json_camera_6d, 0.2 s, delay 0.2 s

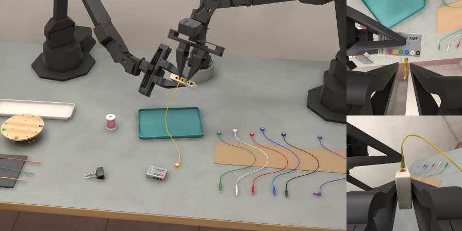R 27 -91 1496, 87 39 -31, -42 90 -6, 14. L 30 -107 1448, -33 93 14, 88 36 -31, 20. Camera 1005, 1 -80 -60
{"right": {"position": [0.027, -0.091, 1.496], "rotation": [-0.260, -0.185, -0.948, -0.424, 0.904, -0.060], "gripper": 0.014}, "left": {"position": [0.030, -0.107, 1.448], "rotation": [0.343, -0.016, 0.939, 0.878, 0.359, -0.315], "gripper": 0.020}}

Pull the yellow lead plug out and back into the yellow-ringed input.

{"right": {"position": [0.027, -0.091, 1.496], "rotation": [-0.259, -0.185, -0.948, -0.424, 0.904, -0.060], "gripper": 0.004}, "left": {"position": [0.028, -0.103, 1.450], "rotation": [0.345, -0.010, 0.939, 0.877, 0.360, -0.318], "gripper": 0.016}}
